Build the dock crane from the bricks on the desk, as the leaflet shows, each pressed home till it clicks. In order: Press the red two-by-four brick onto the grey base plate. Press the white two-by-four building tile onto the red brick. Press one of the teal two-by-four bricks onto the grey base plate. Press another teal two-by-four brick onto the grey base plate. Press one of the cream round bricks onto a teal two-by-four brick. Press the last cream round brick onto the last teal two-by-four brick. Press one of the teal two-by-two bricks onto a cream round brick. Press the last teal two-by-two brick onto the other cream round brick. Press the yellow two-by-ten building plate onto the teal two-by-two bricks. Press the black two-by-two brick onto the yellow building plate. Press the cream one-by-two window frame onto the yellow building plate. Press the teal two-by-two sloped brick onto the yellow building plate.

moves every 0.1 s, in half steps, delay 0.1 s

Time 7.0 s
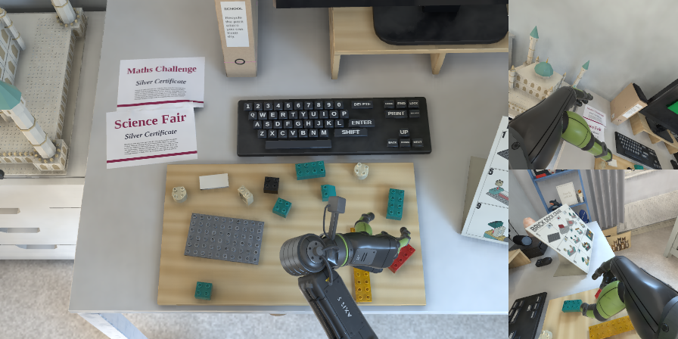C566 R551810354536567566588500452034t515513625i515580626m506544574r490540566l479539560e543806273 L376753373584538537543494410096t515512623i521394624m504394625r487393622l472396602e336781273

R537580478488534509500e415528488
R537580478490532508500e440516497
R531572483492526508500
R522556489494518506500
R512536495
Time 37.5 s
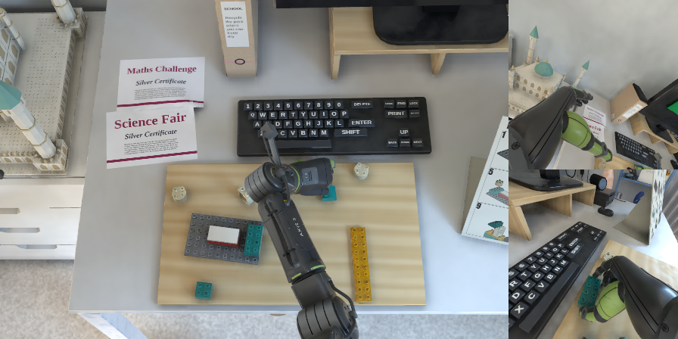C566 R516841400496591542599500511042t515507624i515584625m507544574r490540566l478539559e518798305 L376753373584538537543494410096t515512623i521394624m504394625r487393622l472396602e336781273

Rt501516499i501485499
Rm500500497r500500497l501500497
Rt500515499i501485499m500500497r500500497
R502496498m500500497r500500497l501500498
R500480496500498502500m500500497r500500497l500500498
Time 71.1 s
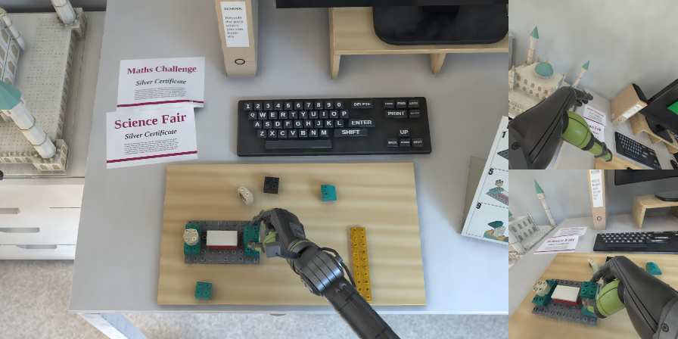C566 R485832360432573510514499599015t516525624i516565625m507545563r490543556l478542551e561795271 L376753373584538538543494410096t515512623i521394624m504394625r487393622l472396602e336781273

hold
hold
hold
R506516498t500521494i502479492
R506508498t500507499i501493498
R504502498t500499500i500501500
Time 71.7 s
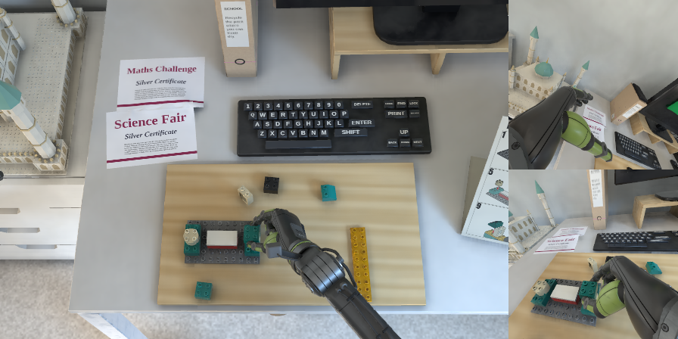C566 R485833360432573510514499599015t518525624i516565625m507545563r490543556l478542551e561795271 L376753373584538537543494410096t515512623i521394624m504394625r487393622l472396602e336781273

R504498498t500497500i500503500
R502494498t500495500i500504500
R500490498t499487500i500514500m500499505r500500503l501498502
R500478498t498491500i499513500m500498507r500499504l500499503
R498466496t498495500i499508500m500499507r500498507l500498506
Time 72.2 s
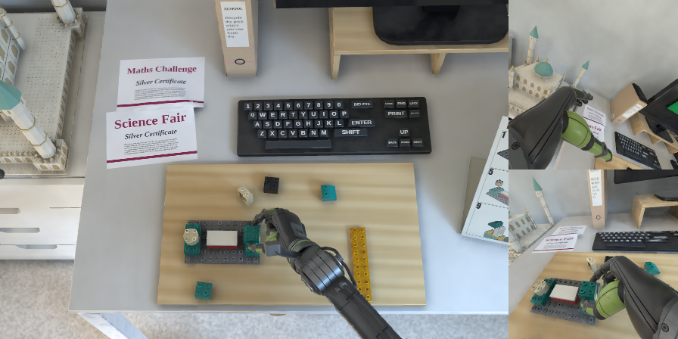C566 R486832360434574509514500599026t518518624i517573626m507544564r490542557l478541552e561795271 L376753373584538537543494410096t515512623i521394624m504394625r487393622l472396602e336781273

R483456481t498500500m500500506r500500504l500499504
R466458462500500498500r500500503
R447476444m500501503r500500502l500500502
R437498433l501499502
R431516429r500500502l500500502
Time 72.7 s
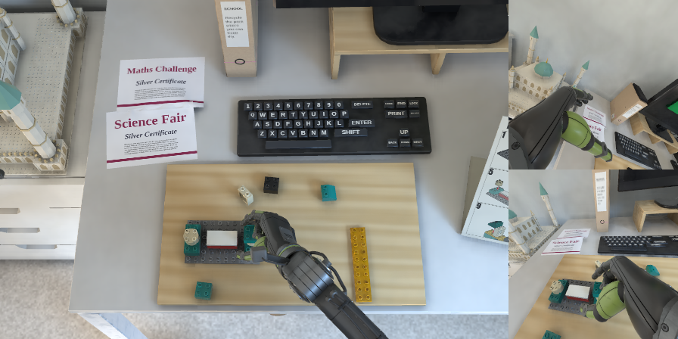C566 R479824353434575510515500599034t515513624i516581626m507543573r490541563l478540557e558798268 L376753373584538537543494410096t515512623i521394624m504394625r487393622l472396602e336781273

R433526429500500498500r500500502l501500501
R439534437r500499501
R447540444r500499501
R466540464e472514467
R481534479
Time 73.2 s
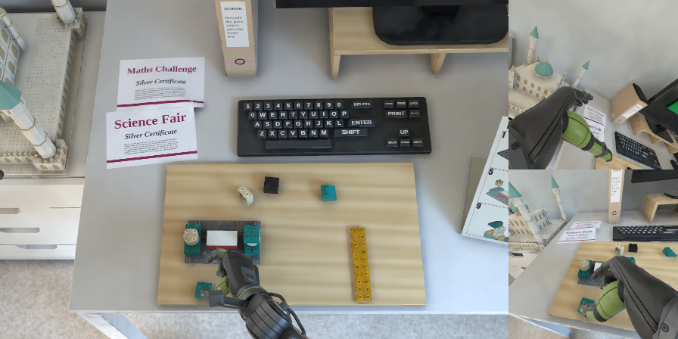C566 R461831336435575510515500599034t515513624i516581626m507544574r490540566l479539559e545808256 L376753373584538537543494410096t515512623i521394624m504394625r487393622l472396602e336781273

R494520490
hold
hold
hold
R506506500t500505500i499495499
R508514498
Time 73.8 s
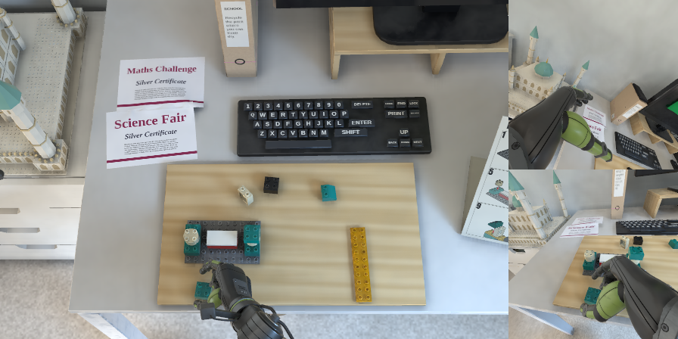C566 R458836333435575509515500599034t515513624i516581626m507544574r490540566l479539559e542808253 L376753373584538537543494410096t515512623i521394624m504394625r487393622l472396602e336781273

R506522498t500505500i500495500
R504522498t500504500i500496500
R502520500t500504500i500496500
R502512500t500504500i500495500
R502506500t500504500i500496500
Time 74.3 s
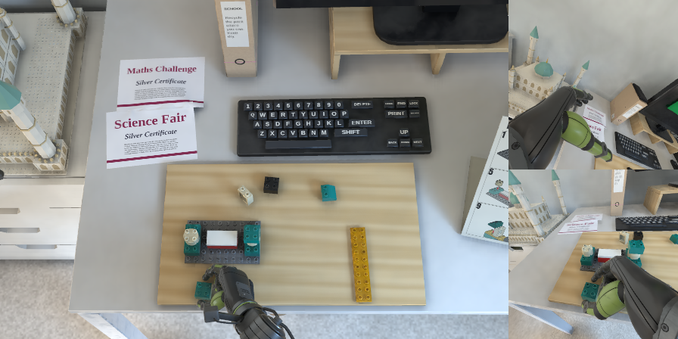C566 R459841333435575509514500599024t515520624i515573625m507544574r490540566l479539559e543808251 L376753373584538537543494410096t515512623i521394624m504394625r487393622l472396602e336781273

Rt500504500i500496500
Rt500504500i500496500
Rt500504500i500496500
Rt500501500i500498500
Rt500506498i501493498m500500499r500500498l500500499
Rt501512497i502488497m500500497r500500497l500500497
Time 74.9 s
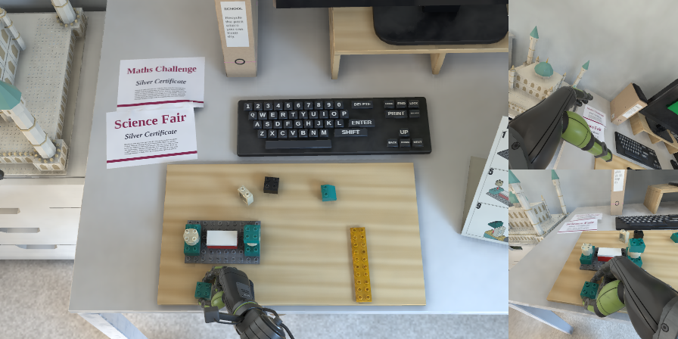C566 R459842333435575509514500599017t515524625i515568626m507544574r490540566l479539559e542808251 L376753373584538537543494410096t515512623i521394624m504394625r487393622l472396602e336781273

Rt501514496i502487496r500500497
R502494500t501514497i502487497m500500497r500500497l501500497
R500480504m500500497r500500497
R499462512m500500497r500500497l501501498
R494448536m500500497r500500497l500500498
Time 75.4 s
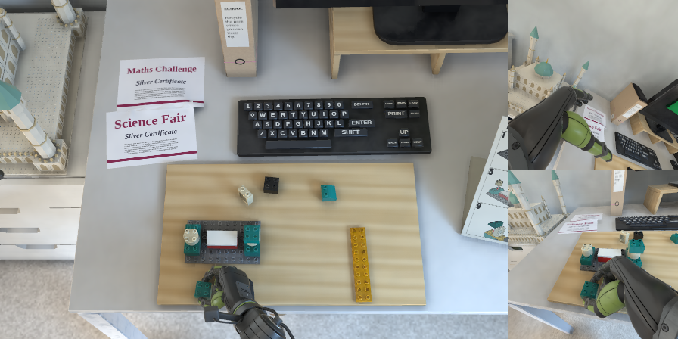C566 R459841334435575510514500599015t515526624i516567625m507544570r490540562l479539555e542808252 L376753373584538537543494410096t515512623i521394624m504394625r487393622l472396602e336781273

R489440561e489502575
R486442581m500500497r500501497l500500498
R484452589
R484464591m500500497
R486478585r499501499l500501499
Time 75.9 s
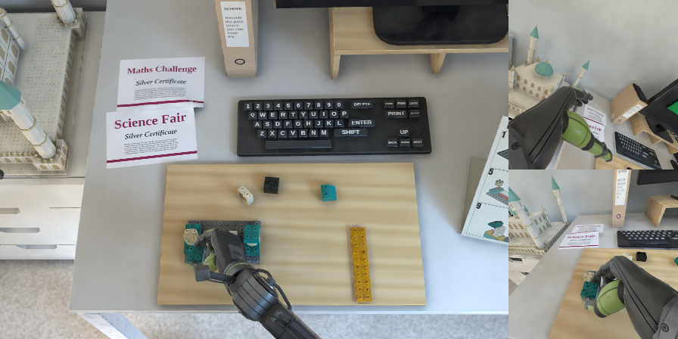C566 R456827351435575510515500599015t515526624i516567625m507544566r491541558l479540552e539809270 L376753373584538537543494410096t515512623i521394624m504394625r487393622l472396602e336781273

R491500557
R495518530m500501499r499501499l500501499
R500518508
hold
Rr500502499l500501500
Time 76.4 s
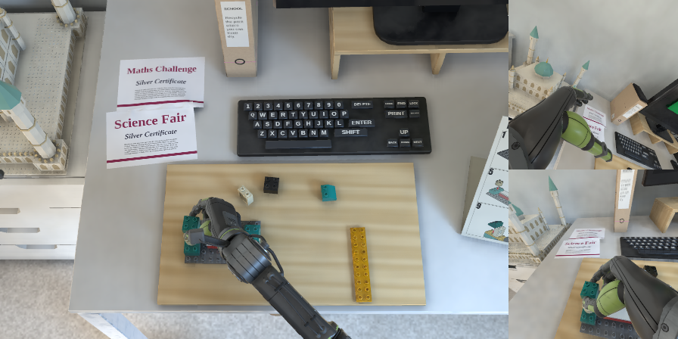C566 R454828365435575509515500599015t515526624i516567625m507545563r490542556l478541551e534808281 L376753373584538537543494410096t515512623i521394624m504394625r487393622l472396602e336781273

hold
hold
R500498494500498500500
R500500490500496500500
R499500488500494500500
R499500488500492500500
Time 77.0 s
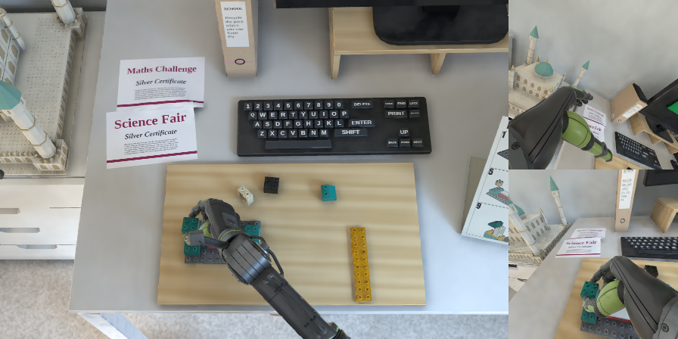C566 R454828364435575509513500599015t515526624i516567625m507545563r490543556l478542551e534808281 L376753373584538537543494410096t515512623i521394624m504394625r487393622l472396602e336781273

R502500490500492500500
R502500490500492500500
R500502492
R500506496
R502508496500498500500
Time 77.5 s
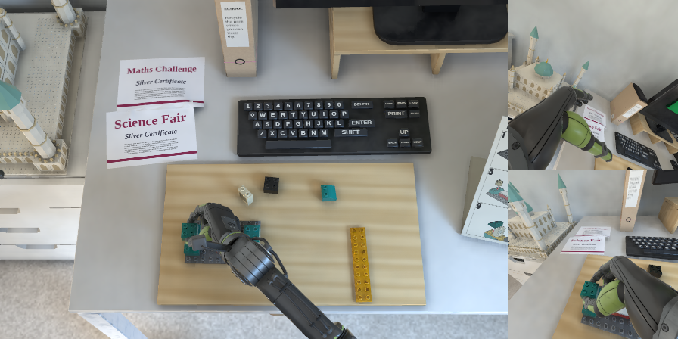C566 R453828361435576504507500600015t515526624i516567625m507545563r490543556l478542551e536807281 L376753373584538537543494410096t515512623i521394624m504394625r487393622l472396602e336781273

R502508498t502513497
R502508498
R500506498
R502504498
hold
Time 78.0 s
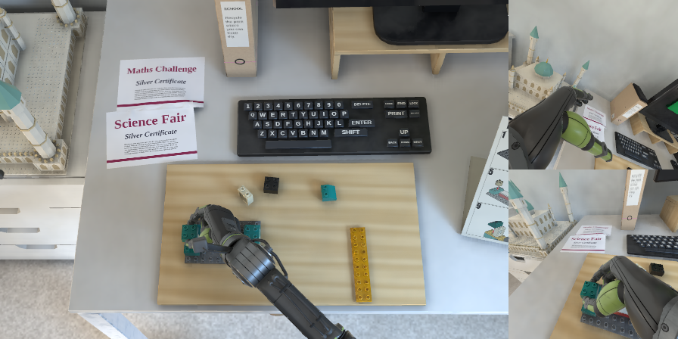C566 R453831361434575504506500600015t516526624i516567625m507545563r490543556l478542551e536807281 L376753373584538537543494410096t515512623i521394624m504394625r487393622l472396602e336781273

hold
R502508498t502516496i502483495
R504514498t502525492i503475491r500500501
R504518498t502527491i503474490e504500496
R506524496t502528491i504473490e504500496
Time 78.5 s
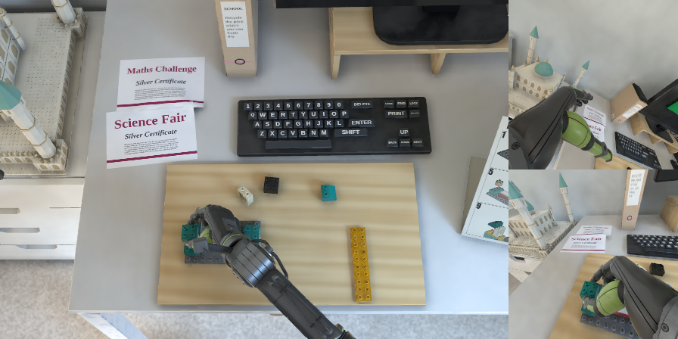C566 R453831361434575504506500600015t517526624i516566625m507545563r490543556l478542551e537807280 L376753373584538537543494410096t515512623i521394624m504394625r487393622l472396602e336781273

R506526496r500500499e502502494
R506528498498502498500e500504492
hold
R502522496
hold
